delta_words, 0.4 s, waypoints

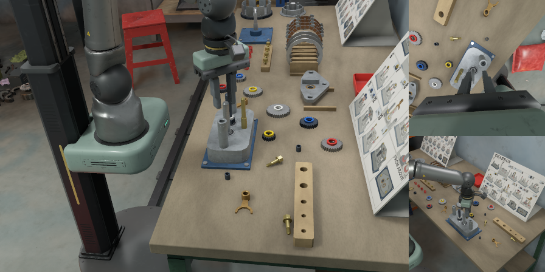R 2 487 885, 0 100 0, -90 0 -45, 25. Camera 638, -5 55 84, 100 9 0

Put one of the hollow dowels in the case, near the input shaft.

R left 4 down 52 near 67 cw 5 open 3
